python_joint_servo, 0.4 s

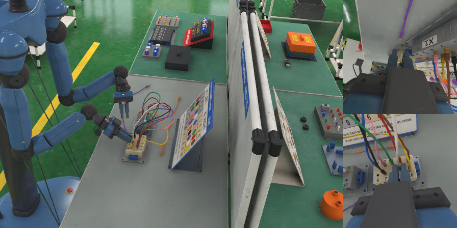R joints -35 -9 127 -31 -70 33, 492 -57 86, 83 -1 -56, -1 -100 0, 9. L joints 10 -2 127 42 -111 121, 429 132 78, 21 -60 -77, 94 33 0, 16. Torso joints 596. Base. Camera 775 -1437 1189, -6 83 -56, 99 11 6
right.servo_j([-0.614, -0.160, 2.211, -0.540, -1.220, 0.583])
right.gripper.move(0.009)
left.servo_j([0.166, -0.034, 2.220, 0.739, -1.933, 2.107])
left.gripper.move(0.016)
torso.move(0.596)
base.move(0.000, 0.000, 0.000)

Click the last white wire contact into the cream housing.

right.servo_j([-0.613, -0.167, 2.189, -0.545, -1.195, 0.598])
right.gripper.move(0.000)
left.servo_j([0.166, -0.033, 2.218, 0.738, -1.933, 2.107])
